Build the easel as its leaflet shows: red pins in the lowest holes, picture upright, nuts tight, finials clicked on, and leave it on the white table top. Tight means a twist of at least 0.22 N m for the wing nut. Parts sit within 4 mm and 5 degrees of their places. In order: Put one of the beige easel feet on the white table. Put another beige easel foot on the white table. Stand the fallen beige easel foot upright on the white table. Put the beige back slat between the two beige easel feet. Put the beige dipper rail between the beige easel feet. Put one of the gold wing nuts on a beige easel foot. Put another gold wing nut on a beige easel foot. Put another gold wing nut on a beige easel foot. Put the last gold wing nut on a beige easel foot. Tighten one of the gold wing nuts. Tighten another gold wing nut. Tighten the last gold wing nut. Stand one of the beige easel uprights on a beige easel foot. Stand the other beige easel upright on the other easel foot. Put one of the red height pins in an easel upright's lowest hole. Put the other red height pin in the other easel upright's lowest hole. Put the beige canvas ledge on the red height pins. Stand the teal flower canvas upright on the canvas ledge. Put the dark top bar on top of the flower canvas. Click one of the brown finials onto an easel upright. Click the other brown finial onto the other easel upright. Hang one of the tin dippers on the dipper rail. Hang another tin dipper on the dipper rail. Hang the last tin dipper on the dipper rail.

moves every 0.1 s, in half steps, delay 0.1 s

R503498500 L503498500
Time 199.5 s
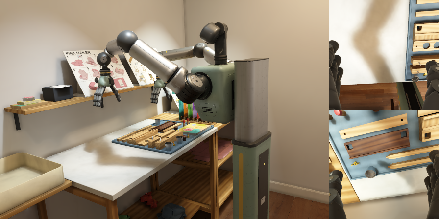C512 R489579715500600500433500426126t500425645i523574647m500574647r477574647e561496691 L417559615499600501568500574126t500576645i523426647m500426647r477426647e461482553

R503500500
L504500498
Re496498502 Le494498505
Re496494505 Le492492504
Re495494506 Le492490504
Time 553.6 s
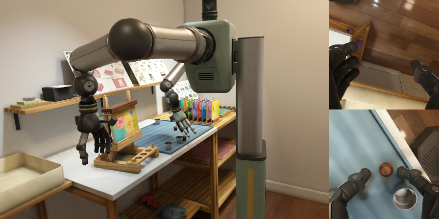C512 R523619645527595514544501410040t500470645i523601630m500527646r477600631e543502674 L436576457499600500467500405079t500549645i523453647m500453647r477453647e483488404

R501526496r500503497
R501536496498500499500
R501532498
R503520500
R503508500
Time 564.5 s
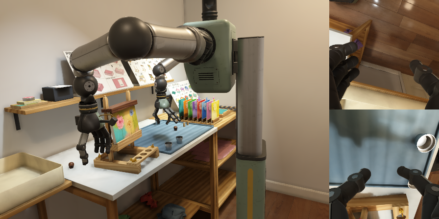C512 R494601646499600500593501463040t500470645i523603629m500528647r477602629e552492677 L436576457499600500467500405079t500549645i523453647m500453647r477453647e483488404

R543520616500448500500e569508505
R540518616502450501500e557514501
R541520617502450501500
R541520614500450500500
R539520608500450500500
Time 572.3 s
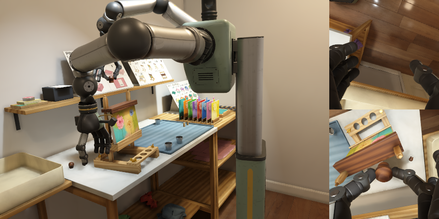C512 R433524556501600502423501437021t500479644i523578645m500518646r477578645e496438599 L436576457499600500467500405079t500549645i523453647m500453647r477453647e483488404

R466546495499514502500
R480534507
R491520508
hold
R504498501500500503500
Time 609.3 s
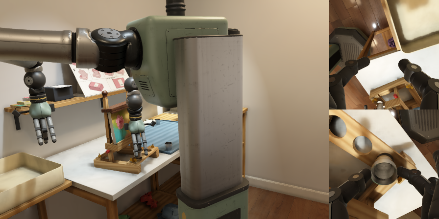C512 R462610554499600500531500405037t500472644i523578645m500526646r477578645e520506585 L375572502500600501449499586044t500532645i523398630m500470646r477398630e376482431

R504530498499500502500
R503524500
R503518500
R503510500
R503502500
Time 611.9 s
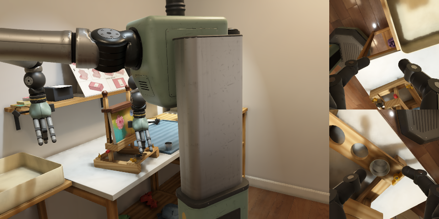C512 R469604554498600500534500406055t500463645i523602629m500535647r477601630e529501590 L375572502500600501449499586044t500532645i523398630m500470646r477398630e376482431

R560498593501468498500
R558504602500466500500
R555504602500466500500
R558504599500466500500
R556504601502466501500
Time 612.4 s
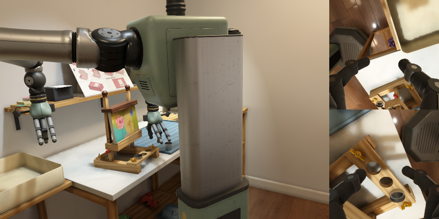C512 R484605580499600500561500421055t500463645i523602629m500535647r477601630e549495596 L375572502500600501449499586044t500532645i523398630m500470646r477398630e376482431

R556506598502466501500e548482506
R552506593501468498500
R541512574501474498500
R532528554500480500500
R520534530500488500500
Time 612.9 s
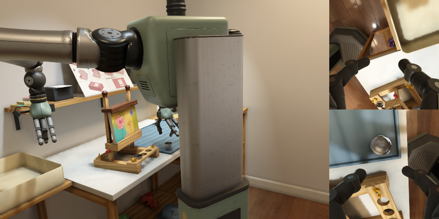C512 R497608604499600500581500441055t500463645i523602629m500535647r477601630e558493597 L375572502500600501449499586044t500532645i523398630m500470646r477398630e376482431

R510530513
R503520502
R501508498502500501500
hold
hold
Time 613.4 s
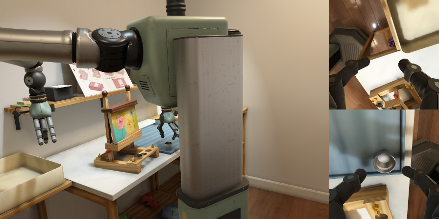C512 R498614608499600500583501444055t500463645i523602629m500535647r477601630e558496597 L375572502500600501449499586044t500532645i523398630m500470646r477398630e376482431

hold
hold
R503520500
R503540500
R503542500
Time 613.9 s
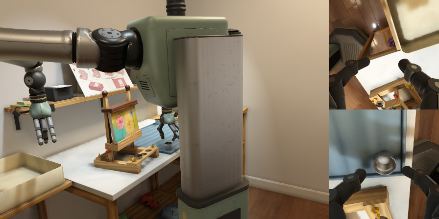C512 R498618608499600500583501444055t500463645i523602629m500535647r477601630e556499596 L375572502500600501449499586044t500532645i523398630m500470646r477398630e376482431

R503530500e498536496
R504516498
hold
hold
hold
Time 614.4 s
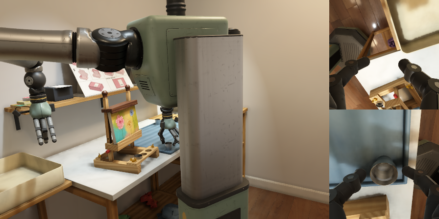C512 R499623607499600500583501444055t500463645i523602629m500535647r477601630e557504596 L375572502500600501449499586044t500532645i523398630m500470646r477398630e376482431

Rt500501500m500498500r500501499
Rt500505500m500495500
hold
Rt500505500m500495500r500502498
R501498498t500505500m500495500
Rt500505500m500495500
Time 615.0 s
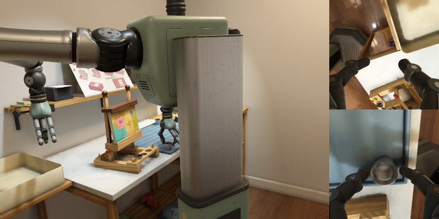C512 R499622608499600500583501444045t500468645i523602629m500530647r477600631e557504596 L375572502500600501449499586044t500532645i523398630m500470646r477398630e376482431

Rt500505500m500495500
Rt500501500m500499500
Rt500503499i500499502m500493498r500501499
Rt500508498i500496504m500486496r500498501
Rt500510497i500494505m500483495r500495504
Ri500494505r500494505
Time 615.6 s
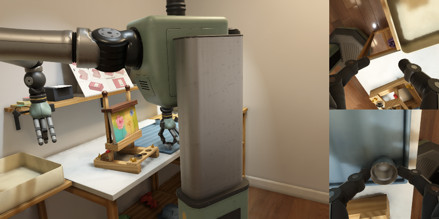C512 R498622607499600500583501444038t500471645i523600631m500526646r477597634e557504596 L375572502500600501449499586044t500532645i523398630m500470646r477398630e376482431

R503494500t500511497i500494505m500484495r500495503
R503476500i500494505r500497502
R501456498i500493505r500497502
R497436490500502500500r500495503
R490428477500508500500
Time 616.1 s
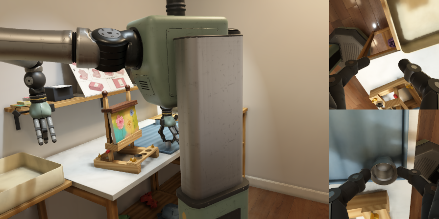C512 R498616607499600500583501444034t500472644i523590639m500524646r477590639e559499596 L375572502500600501449499586044t500532645i523398630m500470646r477398630e376482431

R470442447500524500500t500510498i500497502m500486496
R450462417500536500500i500496502r500497502
R440470401500542500500
R440472401498544499500e439504494
R441472402498544499500i500496502e432502491
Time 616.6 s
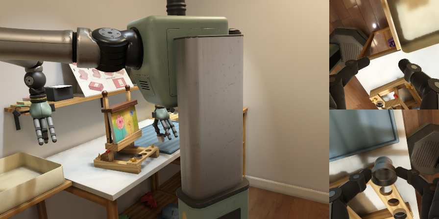C512 R488604591499600501567501426034t500473644i523585642m500524646r477585643e554497596 L375572502500600501449499586044t500532645i523398630m500470646r477398630e376482431

R443474404500542500500i500496502r500501499e427504487
R442484411500538500500
R446500426500534500500i500497501r500500499e426508479
R457524454499524502500i500497501r500498501e436506479
R470542487i500497501r500496502e453514482
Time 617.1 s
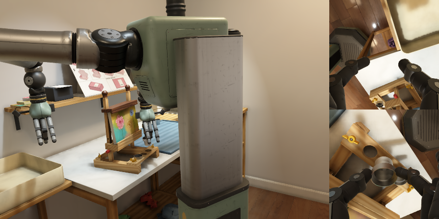C512 R472599567500600501535501406034t500473644i523581644m500524646r477584642e534498592 L375572502500600501449499586044t500532645i523398630m500470646r477398630e376482431

R483540502
R492528504499502502500
R499512502r500498501
R500502500
hold
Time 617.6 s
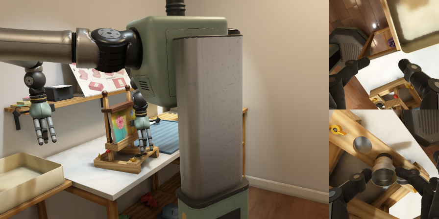C512 R467608565499600500530500405034t500473644i523578645m500524646r477580644e528502589 L375572502500600501449499586044t500532645i523398630m500470646r477398630e376482431

hold
R507502500498500509500
R512506501494500518500
R516510502491500521500
R514514501493500520500
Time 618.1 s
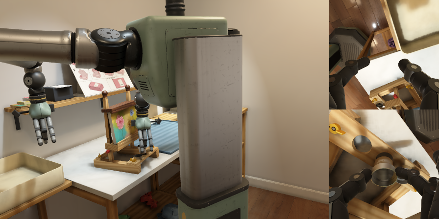C512 R467609565493600498530500405034t500473644i523578645m500524646r477579645e533503591 L375573502500600501449499586044t500532645i523398630m500470646r477398630e376482431

R510522500496500512500
R504530498
R501530498
R500522500
R503512500
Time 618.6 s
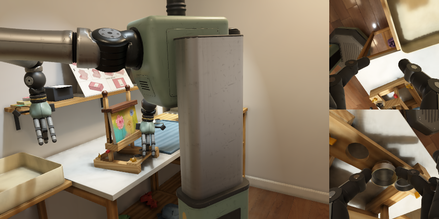C512 R468615566484599494530499405034t500473644i523578645m500524646r477579645e541508593 L375572502500600501449499586044t500532645i523398630m500470646r477398630e376482431

hold
hold
hold
Rt500508498m500489497r500499500
Rt500503499m500496499
Rt500499500m500501500r500501500
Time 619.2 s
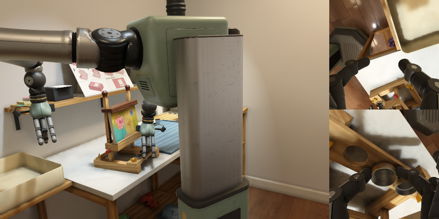C512 R468617566484599494530499405034t500473644i523578645m500524646r477579645e541509593 L375572502500600501449499586044t500532645i523398630m500470646r477398630e376482431

Rr500501500
Rt500499500
Rt500499500m500501500
Rt500497500m500503500
Rt500493500i500508496m500507500r500507496
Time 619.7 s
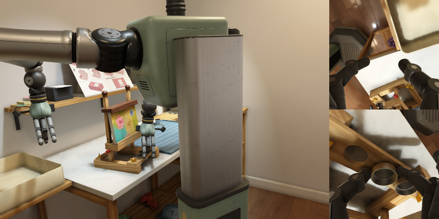C512 R469617566484599494530499405038t500471644i523578645m500527646r477580645e541509593 L375572502500600501449499586044t500532645i523398630m500470646r477398630e376482431

Ri500516491r500513492
Rt500496500i500516490r500517489
Ri500515490r500513491
Rr500510492
R503496500i500507495m500501500r500506495
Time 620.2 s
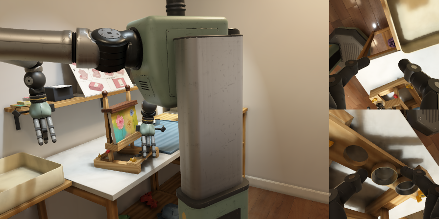C512 R468617566484599494530499405050t500465644i523598633m500533646r477597634e541509593 L375572502500600501449499586044t500532645i523398630m500470646r477398630e376482431

R503478500r500504496
R507456498
R524442491i500501499r500502499
R543436487500504500500
R551436519497516498500i500502498e546454512
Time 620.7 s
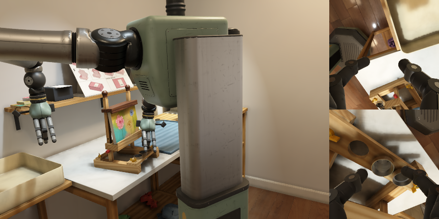C512 R472607565484599495530500404051t500465644i523601631m500534646r477603629e546503595 L375573502500600501449499586044t500532645i523398630m500470646r477398630e376482431

R550434556496532495500
R551436579496542492500
R557440584496546492500
R571444579496548492500
R585450567496548492500
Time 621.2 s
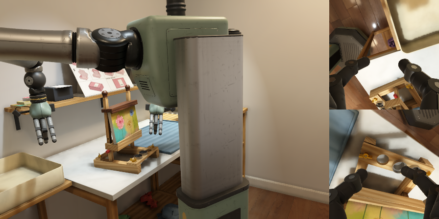C512 R486590582488599496496496400051t500465644i523601631m500534646r477603629e565491597 L375573502500600501449499586044t500532645i523398630m500470646r477398630e376482431

R598458557498546493500
R602462550499544494500e588474484
R607466544498544493500e587472478
R608470540499544492500e582470475
R611476532500542493500e583480468
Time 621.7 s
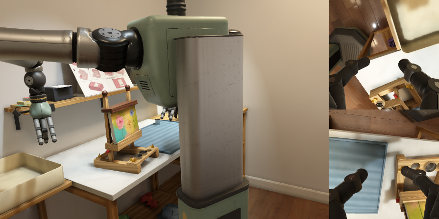C512 R513580597493600498454495412051t500465644i523601631m500534646r477603629e590485591 L375573502500600501449499586044t500532645i523398630m500470646r477398630e376482431

R616478526500540493500e585484462
R620486514499538494500e588494454
R620490508501534496500e584504449
R616496503501530496500
R606498500501528496500
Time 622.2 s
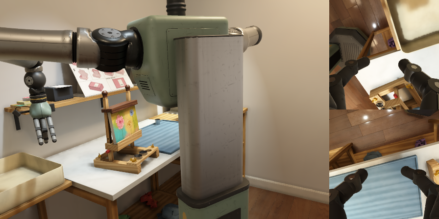C512 R545576602497600500425498434051t500465644i523601631m500534646r477603629e616485577 L375572502500600501449499586044t500532645i523398630m500470646r477398630e376482431

R587498498501522496500
R567498498501518496500
R548498499500512497500
R533498500501508498500
R516498499
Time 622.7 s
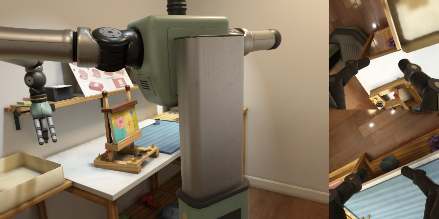C512 R565575602500600500415500448051t500465644i523601631m500534646r477603629e627489567 L375572502500600501449499586044t500532645i523398630m500470646r477398630e376482431

hold
hold
hold
hold
hold
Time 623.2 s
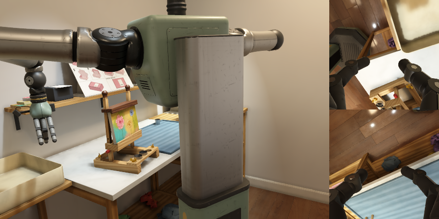C512 R566575603500600501414501449051t500465644i523601631m500534646r477603629e627490567 L375572502500600501449499586044t500532645i523398630m500470646r477398630e375482431

R500498497
hold
R500500497
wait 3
B501496504
B503488511
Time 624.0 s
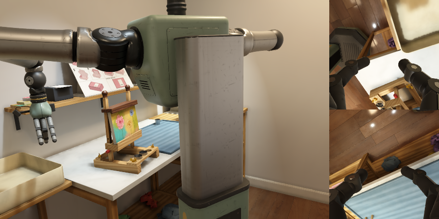C512 R565576602500600501414501448051t500465644i523601631m500534646r477603629e627490568 L375572502500600501449499586044t500532645i523398630m500470646r477398630e376482431

B505478520
B508469527
B510462534
B512455540
B514449546
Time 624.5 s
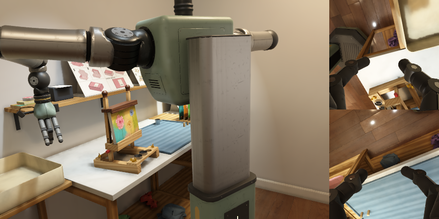C512 R563575615500600501419501442051t500465644i523601631m500534646r477603629e628490585 L382572499500600501442499581044t500532645i523398630m500470646r477398630e388481429

R501498498 B516444551
B518440555
B519437559
B519435560
B519435560
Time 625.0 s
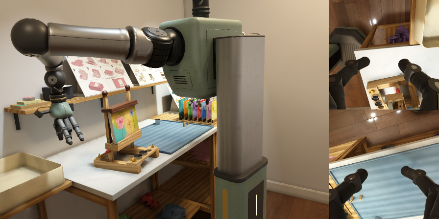C512 R552575649500600501434501425051t500465644i523601631m500534646r477603629e620489639 L401572496500600501425499566044t500532645i523398630m500470646r477398630e426481429

B520434560
B519435560
B518439556
B517443553
B515447549
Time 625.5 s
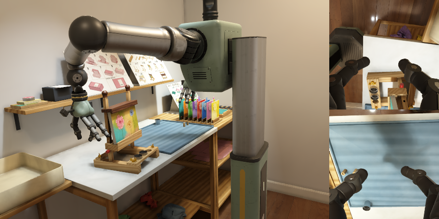C512 R535576678499600501450500413051t500465644i523601631m500534646r477603629e606489676 L419572497499600501413499550044t500532645i523398630m500470646r477398630e453481435

B513453543
B511459537
B509467530
B507474524
B504483516
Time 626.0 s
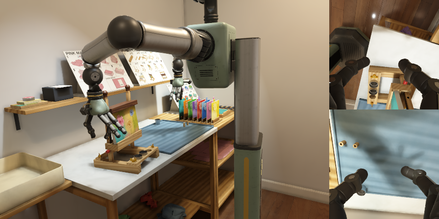C512 R518576698499600501465500406051t500465644i523601631m500534646r477603629e587490709 L432572501499600500406499535044t500532645i523398630m500470646r477398630e478482445

B502492507
hold
hold
hold
hold
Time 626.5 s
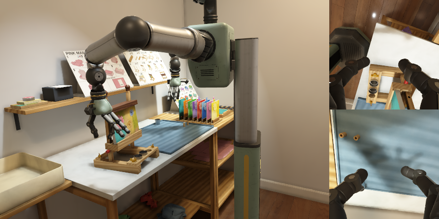C512 R515575699499600501467501406051t500465644i523601631m500534646r477603629e586490711 L434572500499600501406499533044t500532645i523398630m500470646r477398630e479482446

hold
hold
hold
hold
R489510514499492504500t500498501m500501501
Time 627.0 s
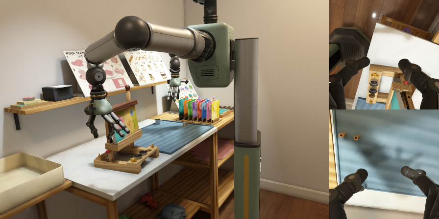C512 R515576700499600501467501406051t500465644i523601631m500534646r477603629e586490711 L434572501499600500406499533044t500532645i523398630m500470646r477398630e479482446

R476524535498482506500m500502501
R462538559497472510500
R450548575496464515500t500499500
R446556584497458518500
R442560589498454519500
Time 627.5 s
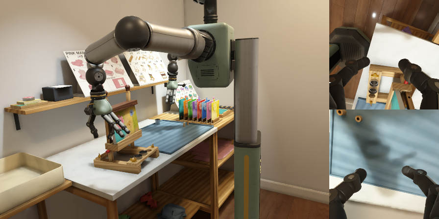C512 R505585713491600497491496401055t500463645i523601631m500535647r477603629e580490712 L434572501499600501406499533044t500532645i523398630m500470646r477398630e479482446

R441560591500456520500
R439558589501456521500e428508503
R442556586501458521500e418518498
R447554580503462520500e416536494
R461558558502472517500
